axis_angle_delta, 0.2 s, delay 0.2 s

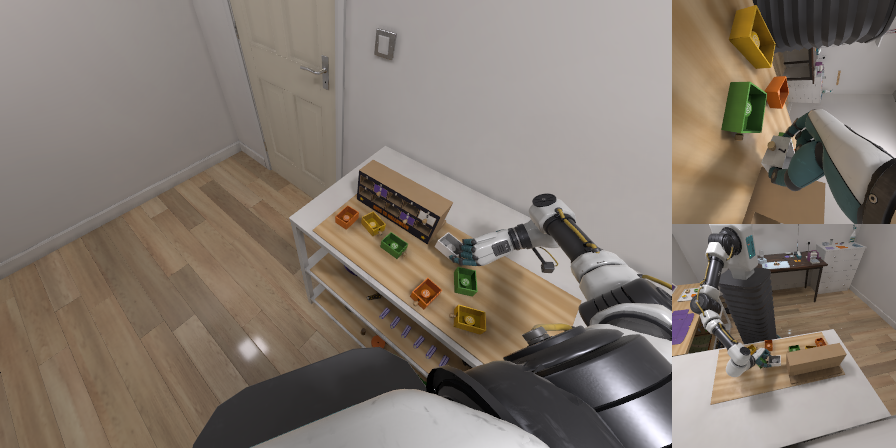R 344 -508 81, 64 24 -73, -34 94 1, 30, tips 15 16 124, 15 77 125, 7 45 63, -10 43 56, -22 42 51. Base. Camera 62 -32 745, 59 -19 -78, -31 -95 0

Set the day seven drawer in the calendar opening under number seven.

position: 5.4 9.3 0.0; rotation: 0.16 -0.26 -0.95 3.2; gripper: 1.5; thumb: 0.0 1.5 -0.2; index: 0.1 -1.5 -0.2; middle: 0.0 -0.1 0.0; ring: 0.0 -0.1 0.0; little: 0.0 0.0 0.0
base: 0.0 0.0 0.0
